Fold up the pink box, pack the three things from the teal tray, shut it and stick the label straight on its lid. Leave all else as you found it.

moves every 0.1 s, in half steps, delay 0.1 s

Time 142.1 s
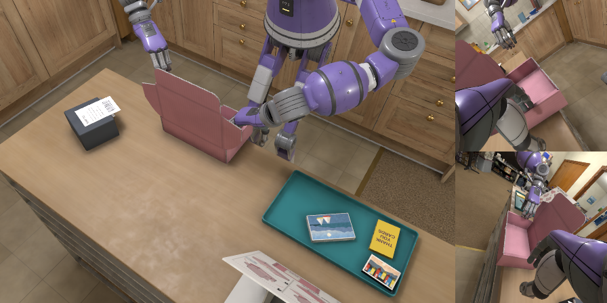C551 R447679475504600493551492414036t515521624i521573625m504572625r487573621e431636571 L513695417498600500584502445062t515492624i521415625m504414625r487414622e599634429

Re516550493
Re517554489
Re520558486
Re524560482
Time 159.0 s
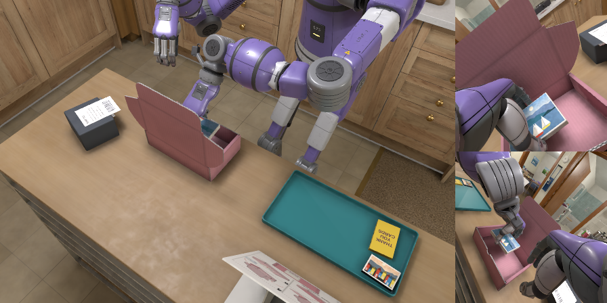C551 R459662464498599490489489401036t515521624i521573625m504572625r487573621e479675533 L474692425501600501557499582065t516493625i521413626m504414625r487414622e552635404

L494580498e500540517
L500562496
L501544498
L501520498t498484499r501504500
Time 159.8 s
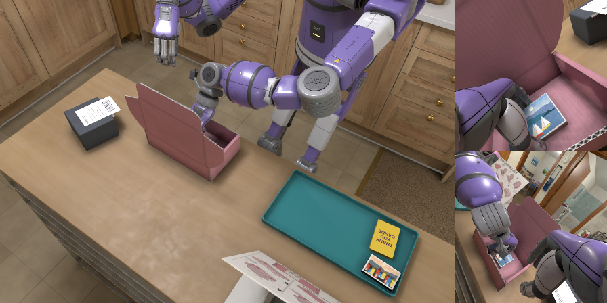C551 R459662464498599489489489401036t515521624i521573625m504572625r487573621e479675533 L472711425500600500558500582065t515494625i521413626m504414625r488415622e551645409

hold
Lt500492500i500504500m500503500r500502500
Lt501500500i499500500m500501500r500501500
Lt500501500i500499500m500499500r500499500
Lt500501500i500498500m500498500r500498500
Lt499501500i500497500m500497500r500497500
Lt499502500i500497500m500497500r500497500
Lt500506500i500494500m500492500r500491500
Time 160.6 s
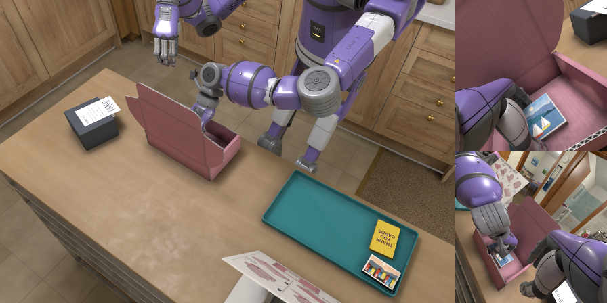C551 R459662464499599489489489401036t515521624i521573625m504572625r487573621e479675533 L472711425500600500558500582070t515496625i521411626m504412625r487413622e551645409

Lt500505500
hold
hold
L499482502
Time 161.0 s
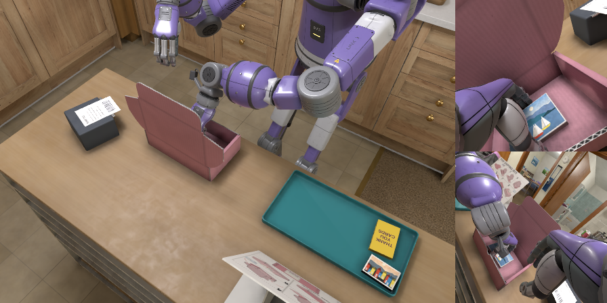C551 R459662464498599489489489401036t515521624i521573625m504572625r487573621e479675533 L472711425500600500558500582082t515502625i521405626m504404625r487404622e551645409

L501450503
L501420503e498458482
L504402501i500499500e499446480
L520406493500508500500r500502500
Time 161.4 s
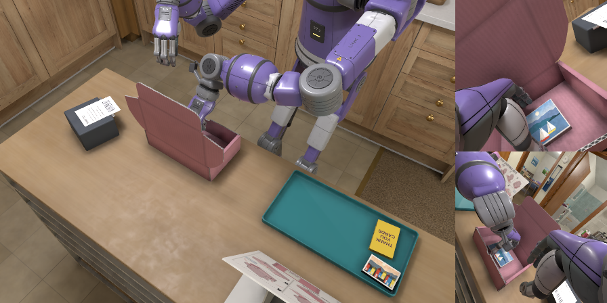C551 R459662464499599489489489401036t515521624i521573625m504572625r487573621e479675533 L472702425500600500558500582083t515502625i521405626m504404625r487404622e551641407

L546426475501518498500t500495501i500502500m500502500
L572456457501528498500t500499500i500501500
L587480446500534500500t500498500m500501500e608478430
L595500443500536500500t500492500i500503500m500502500e625482439
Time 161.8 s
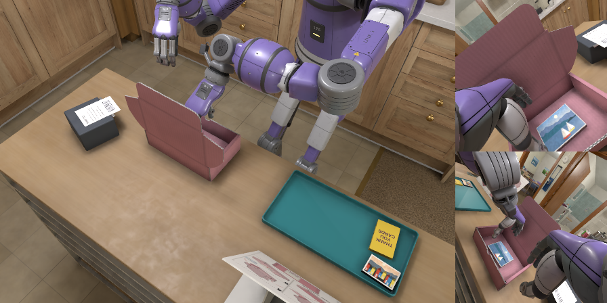C551 R459662464499599489489489401036t515521624i521573625m504572625r487573621e479675533 L480686420500600500567500575079t515500625i521406626m504405625r487406622e561632397

L593504442501536498500t500501500i500499500m500501500e631484450
L594502440501538498500t500495500i500503500m500503500e637484463
L595506443501538498500t500504499i500500499m500501500e636484475
L593502442500536500500m500499500e635480490
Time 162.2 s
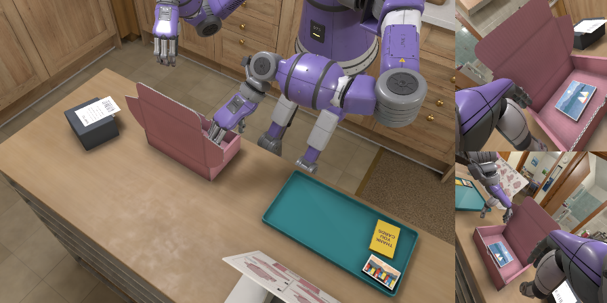C551 R459662464499599489489489401036t515521624i521573625m504572625r487573621e479675533 L500686408500600500584500554075t515497625i521406626m504407625r487406622e588629386

L591502441500534500500m500499500e628480502
L594502440500534500500e626478512
L593504442501534498500e612478520
L594502440501534498500
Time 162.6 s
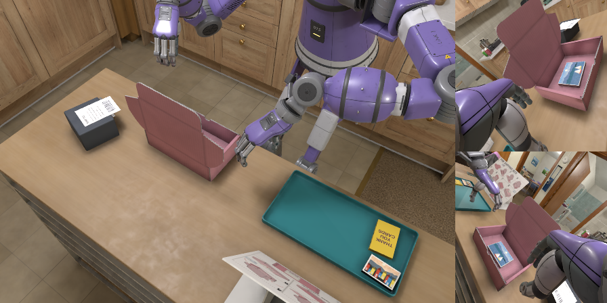C551 R459662464499599489489489401036t515521624i521573625m504572625r487573621e479675533 L520686396500600500595500531078t515500624i521407625m504407625r487406622e615625386

L594502440500532500500
L593502442500530500500
L596502441500528500500
L593502442501528498500
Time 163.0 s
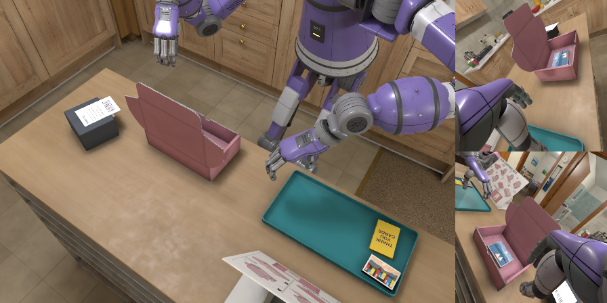C551 R459662464499599489489489401036t515521624i521573625m504572625r487573621e479675533 L540687384500600500600500509078t515500624i521407625m504407625r487406622e636621393

L594504440501528498500
L594502440500530500500
L593502442500530500500
L593502442500530500500
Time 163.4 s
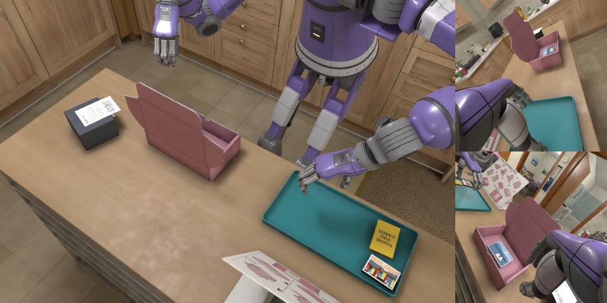C551 R459662464499599489489489401036t515521624i521573625m504572625r487573621e479675533 L559687371500600500599500489078t515500624i521407625m504407625r487406622e646621399

L593502442500528500500
L593502442498528499500
L593502442499528497500
L586510445499526497500
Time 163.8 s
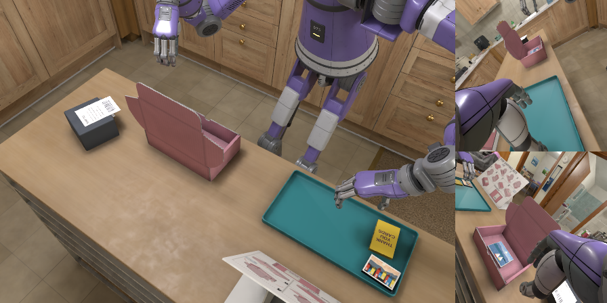C551 R459662464499599489489489401036t515521624i521573625m504572625r487573621e479675533 L579687359499600500595501469078t515500624i521407625m504407625r487406622e649620401

L575526450499524497500
L557540464501518498500
L525544484e476508484
L506536496
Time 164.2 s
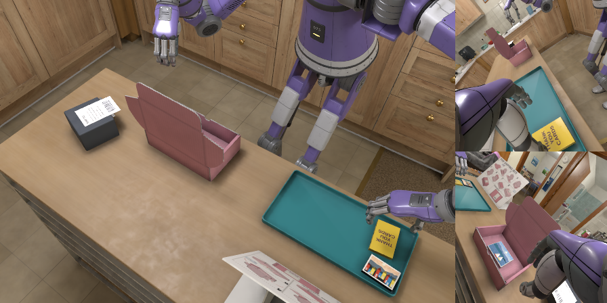C551 R459662464498599489489489401036t515521624i521573625m504572625r487573621e479675533 L595692349500600500589501454078t515500624i521407625m504407625r487406622e644623397

L498516499498500499500
hold
hold
hold
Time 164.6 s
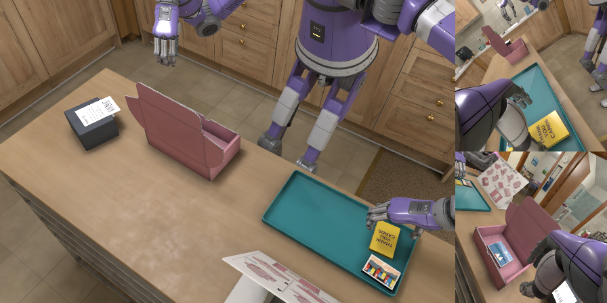C551 R459662464498599489489489401036t515521624i521573625m504572625r487573621e479675533 L596697349500600500588500453078t515500624i521407625m504407625r487406622e642623396

L501522498t500497501i500503501m500501500r500503500
L501544498500502500500t500491501i500506501m500502500
L500554500t500497500i500502500m500501500
L500550500t500494500i500504500m500502500r500501500
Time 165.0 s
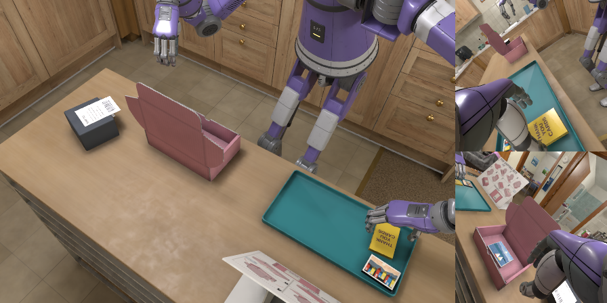C551 R459662464498599489489489401036t515521624i521573625m504572625r487573621e479675533 L596701349500600500588500453073t515497625i521410626m504408625r487408622e641625395

L500542500t500503500i500499500
L500530500t500503500
L500518500
hold
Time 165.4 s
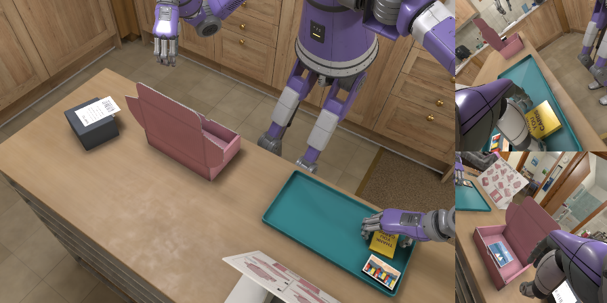C551 R459662464498599489489489401036t515521624i521573625m504572625r487573621e479675533 L596710349500600501588500452070t515495625i521411626m504409625r487409622e637628394

hold
Lt500499500i500501500m500503500r500503500
Lt500493500i500507500m500508500r500508500
Lt500490500i500511500m500512500r500512500
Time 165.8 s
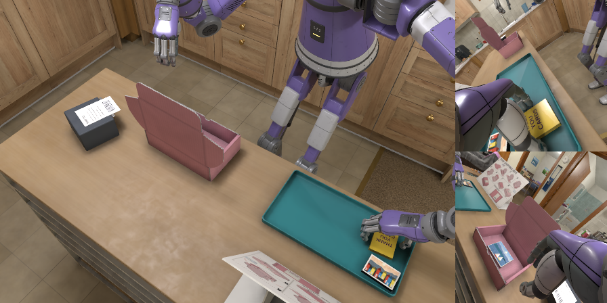C551 R459662464498599489489489401036t515521624i521573625m504572625r487573621e479675533 L596711349500600500588500452070t515496625i521411626m504411625r487411622e637629394

Lt500490500i500511500m500511500r500511500
Lt500492500i500504500m500505500r500505500
Lt500499500m500500499r500505500
Lt500492499i500503499m500501499r500501500
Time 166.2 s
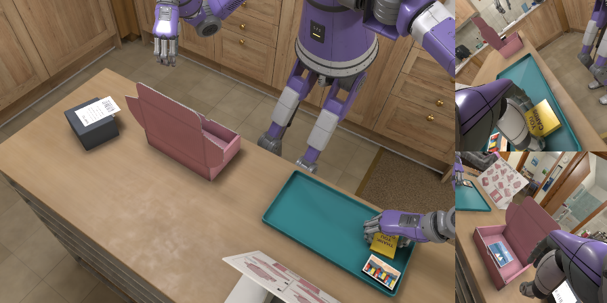C551 R459662464498599489489489401036t515521624i521573625m504572625r487573621e479675533 L596711349500600500588500452053t515489625i520420626m504421626r487421622e637629394

Lt500486498i500508499m500504499r500502500
Lt500483498i500509499
Lt500482498i500511499m500507500r500503499
Lm500507499
hold
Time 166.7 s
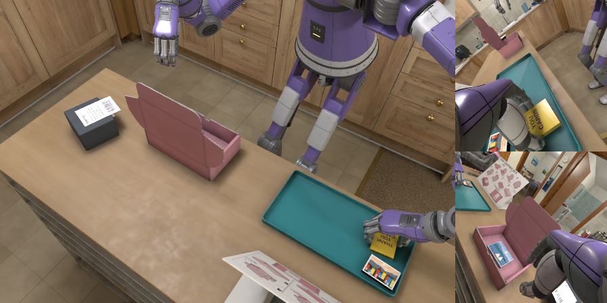C551 R459662464498599489489489401036t515521624i521573625m504572625r487573621e479675533 L596711349500600500588500452051t515488625i521422625m504422625r487422622e637629394

hold
L500464500
L497428501
L483406511
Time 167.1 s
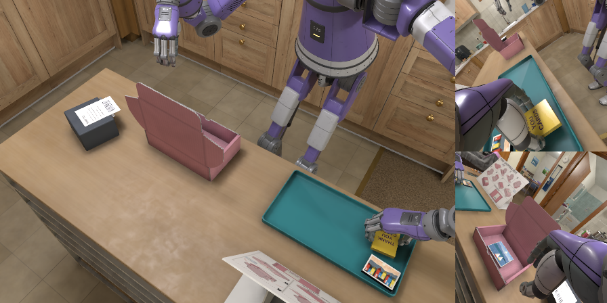C551 R459662464499599490489489401036t515521624i521573625m504572625r487573621e479675533 L596706348500600500588500452051t515488625i521422625m504422625r487422621e638628394

L465410523
L438438538500502500500
L415468553
L401488560500504500500e493492495
